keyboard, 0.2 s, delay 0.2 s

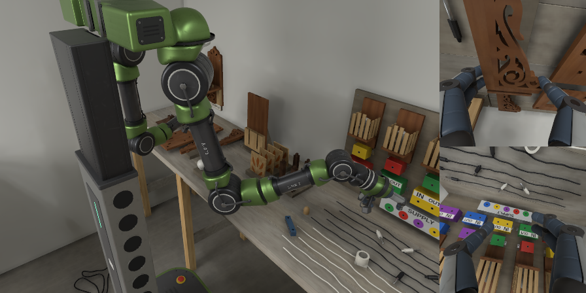R 493 676 801, 53 79 31, -73 24 64, 63, tips 0 -41 145, 12 39 146, -12 39 146. L -114 837 1543, 27 95 16, -59 4 80, 84, tips 0 51 145, 12 -51 146, -12 -51 146. Base. Camera 1711, -1 50 87, 100 3 0

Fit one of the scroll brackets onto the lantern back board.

L> d43 r19 s15 k11 l8 x15
